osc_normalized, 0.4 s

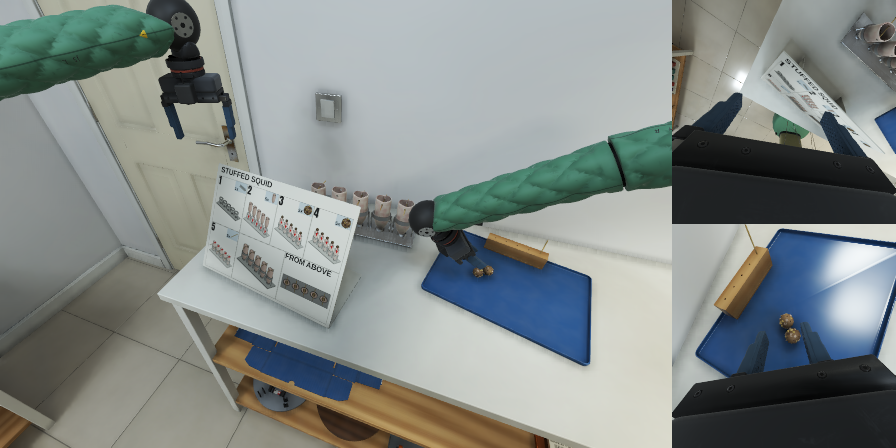R 709 -377 69, 2 -76 -65, -100 -2 0, 46. L 806 299 374, 0 0 -100, 0 -100 0, 110. Base. Camera 152 1 641, 77 0 -63, 0 -100 0

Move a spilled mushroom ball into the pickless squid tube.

[-0.040, -0.060, -0.054, -0.005, 0.004, -0.027, 0.22, -0.001, -0.002, 0.001, 0.000, 0.000, 0.000, -1.00, 0.000, 0.000, 0.000]
